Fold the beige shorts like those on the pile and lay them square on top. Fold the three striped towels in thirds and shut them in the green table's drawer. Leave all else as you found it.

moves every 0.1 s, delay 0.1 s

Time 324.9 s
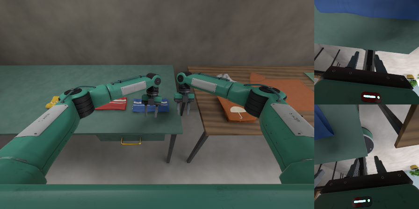C550 R539659365500584446600500500047e597586326 L489657358491586450599503487047e423591329 E500550

R497499502505500500500 L493496483508514503500
R497499501505501500500 L493496483507513503500
R497499501505501500500 L492497484507513503500
R498499502505500500500 L492499484507514502500
R498499502504500500500 L492499484507514502497e491491501
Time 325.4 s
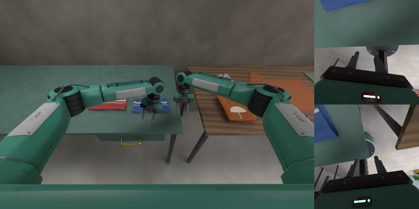C550 R538658366500589454600500499047e599585325 L485654350476591467592512464047e416588329 E500550

R498499502504500500500 L492500485507513502500
R497499502505500500500 L492501485507513502500
R497499502505500500500 L491503483507514501500
R497499502504500500500 L491503483507514501500
R497499502504500500500 L491504483508514501500
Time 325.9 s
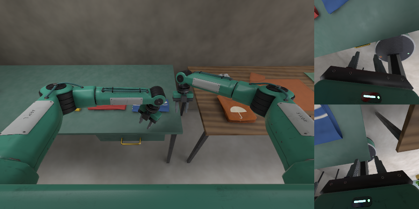C550 R536657367500592461600500499047e601584325 L481654342467594487580521444044e411585329 E500550

R498499502505500500500 L490505484508513501500
R498499503505500500500 L490507484507513501500
R498499503505500500500 L490507484507513501497
R497499503504500500500 L490507484507513501500
R498500503504500500500 L489508485508514501500
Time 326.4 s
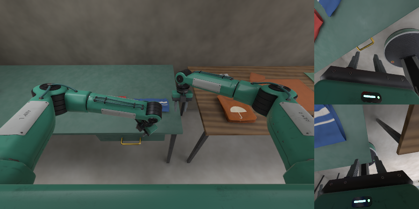C550 R535657369500595469600500500047e602583325 L476657333465593510563531429041e406584327 E500550

R497500502505500500500 L490508487508514501500
R497499502505500500500 L490508488507513501500
R497499503504500500500 L491508490507513502500e496498499
R497500503504500500500 L491509491508514501500e497497499
R497500503505500500500 L491510492508514500500
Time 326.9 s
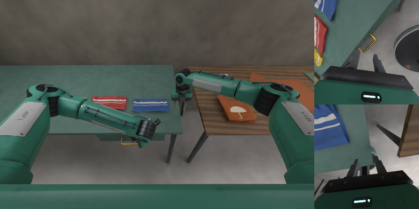C550 R534656371500597477600500499047e603582325 L471661327468589531543543421041e402584326 E500550

R497499503505500500500 L491510493507514499500
R496499503505500500500 L491510494507514499500
R496500503505500500500 L490511494507513499500
R496500503505500500500e500496501 L490513494508513499500
R496500504505500500500 L491514495508514499497e486508490
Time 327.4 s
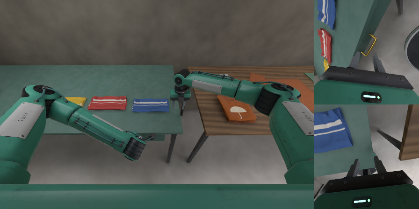C550 R532656373500599486600500499047e603581325 L466667324480584550523554419041e397584324 E500550

R495499504505500500500 L493516496507514499500e481515485
R494499504505500500500 L495518496507514498500e479518482
R493499506506500500500 L497520498507513498500e481519481
R492499507506500500500 L499521500507511499500e485521481
R491499508508500500500 L500523503506507499500e487527477
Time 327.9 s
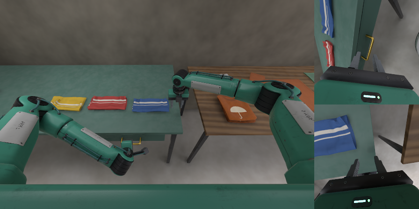C550 R529656376500600495600500499047e603580326 L462676322496576564504565424038e388591316 E500550

R491499508509500500500 L501525506505503500500e489529477
R492499507508500500500 L500522506504500500500e494524482
R494499505505500500500 L500516505e498516488
R497500503503500500500 L500508503501500500500
R499500500
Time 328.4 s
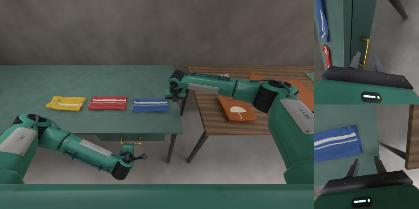C550 R525655380500600508600500499047e601579327 L462687325500571571500571429038e384603306 E500550

hold
hold
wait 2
R501500500
L500501500
hold
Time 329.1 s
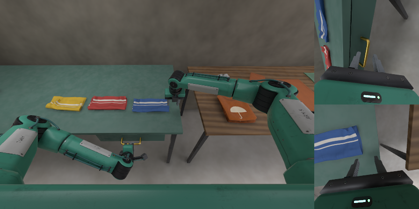C550 R525655381500600509600500499047e601580326 L462687326500571571499571429038e384604306 E500550

hold
R500501499 L500500499
hold
L499501500
L497503502
L494507505500500500497
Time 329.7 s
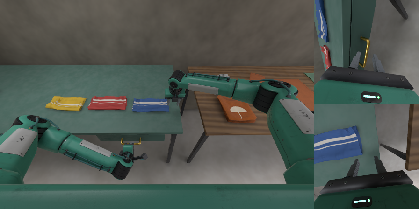C550 R525655381500600509600500499047e601580326 L462688326500571571499571429038e384604306 E500550

L493510507
L493511509
L494511510
L496511510
L497512511
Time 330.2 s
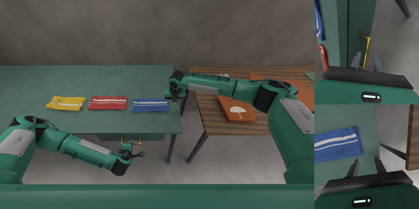C550 R525655381500600509600500499047e601580326 L459692330500571571499571429035e382603305 E500550

L499511510
L500508507
L500505504
hold
hold
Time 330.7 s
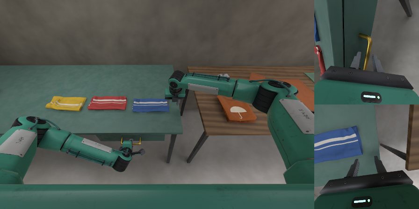C550 R525655381500600509600500499047e601580326 L458697335500571571499571429035e383604305 E500550

hold
L500500499500500500465
hold
hold
hold
hold
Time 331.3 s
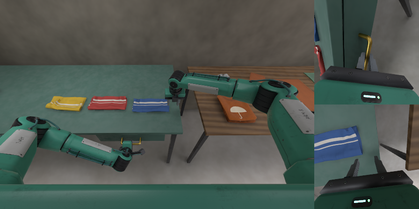C550 R525655381500600509600500499047e601580326 L458697335500571570500570429012e383604305 E500550

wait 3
L500500498
L500500497
L500500494e501499502
L500500491e501500501
L500500488e500501499
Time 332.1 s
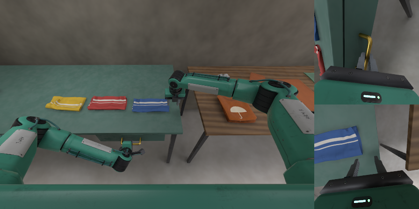C550 R525655381500600509600500499047e601580326 L458697334500571571501571429012e383604305 E500550

L500500487
L500500487
R500500499 L500500486e495506491
L500500487e493508488
L500500487e494507490
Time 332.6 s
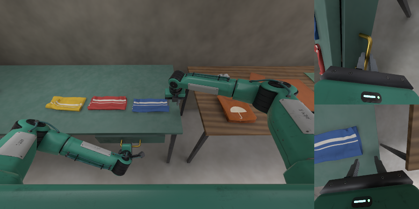C550 R525656381500600509600500499047e601580326 L458697330500570571501571430012e382606303 E500550

L500500489
L500500491
hold
hold
hold
L499500491
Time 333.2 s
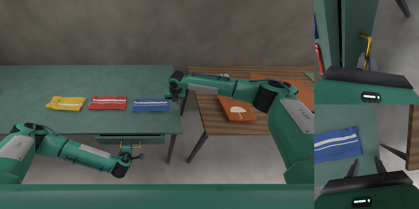C550 R525655381500600509600500499047e601580326 L458697329500570571501571430012e381608300 E500550

L499500488
L499500484
L499500481499501501500
L499500478498501501500
L499500476
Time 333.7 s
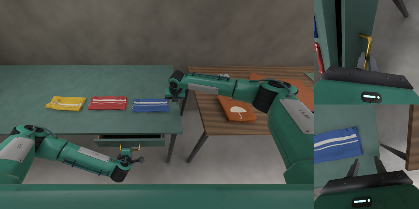C550 R525655381500600509600500499047e601580326 L458697324500571571501571429012e381610299 E500550

L499501475497501501500
L499501474497501501500e499502497
L499501475496501501500
L498501475496501501500
L498501474495501501500
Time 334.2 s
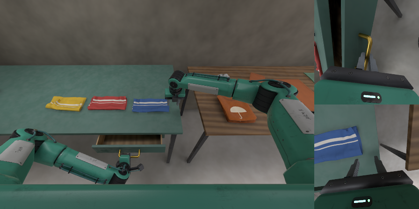C550 R525656381500600509600500499047e601580326 L458697314501573568501568427012e380612296 E500550

L498501474495501502500
L498501474495501502500
L498501474495501502500e500503498
L498501474494500502500e500502499
L497501474494500502500
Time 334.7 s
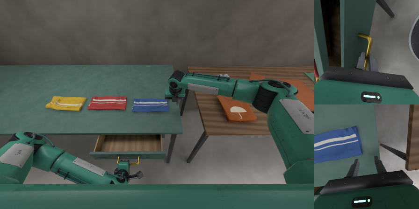C550 R525655381500600509600500499047e601579326 L458697303501577563501563423012e379613294 E500550

L497502474494501502500e495506489
L497502473494501502500e492508483
L497502473493501502500e494506485
L497502474493501502500e497504492
L497502477494501502500e499503496
